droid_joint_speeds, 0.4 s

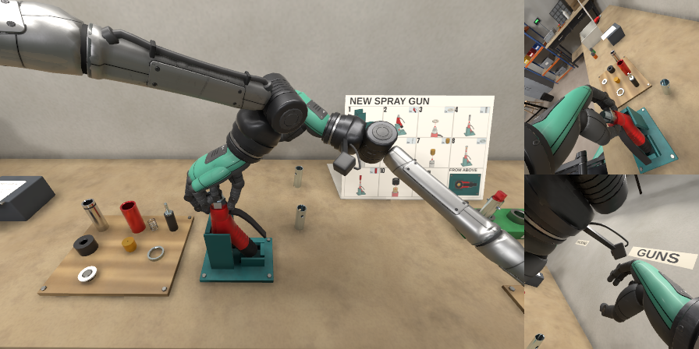R joints 66 35 -44 91 123 -26 -59, 646 3 1012, 42 76 -49, 25 43 87, 45, tips 15 17 124, 23 77 125, 6 77 125, -10 40 66, -22 39 59. L joints 138 9 -123 89 110 -102 154, 510 80 912, 0 -1 -100, -1 -100 1, 25, tips 15 -26 123, 24 -65 125, 6 -67 125, -10 -42 56, -22 -42 51. Torso joints 154. Base. Head 0 22. Camera 200 0 1208, 81 0 -59, 0 -100 0

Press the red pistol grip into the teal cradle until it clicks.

[-0.01, 0.01, 0.00, 0.02, 0.00, 0.01, 0.00, 0.53, 0.000, 0.000, 0.000, 0.000, 0.000, 0.000, 0.000, 0.000, 0.000, 0.000, 0.000, 0.000, 0.000, 0.000, 0.000, 0.05, 0.02, 0.04, 0.00, 0.02, -0.06, -0.02, 0.89, 0.000, 0.000, 0.000, 0.000, 0.000, 0.000, 0.000, 0.000, 0.000, 0.000, 0.000, 0.000, 0.000, 0.000, 0.000, 0.002, 0.000, 0.000, 0.000, 0.00, 0.00]
